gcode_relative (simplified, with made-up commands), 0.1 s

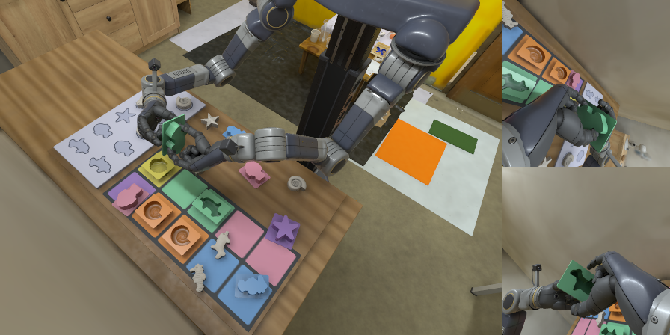R 582 -145 253, -1 100 0, 95 1 30, 56, tips 15 -2 124, 15 95 125, 6 44 74, -10 40 66, -22 39 60. L 589 -122 254, 0 -100 -1, -71 -1 71, 32, tips 16 -14 124, 15 -78 125, 6 -45 62, -10 -42 56, -22 -42 51. Base. Camera 812 249 783, -45 -30 -84, -63 78 6

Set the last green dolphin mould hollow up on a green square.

T1 G91 G1 X0.2 Y2.2 Z0.0 A0.0 B0.0 C0.0 S47.5
T1 M100 (thumb) 0.0 6.1 0.0
T1 M100 (index) 0.0 -6.1 0.0
T2 G91 G1 X0.0 Y0.0 Z0.0 A0.0 B0.0 C0.0 S16.9
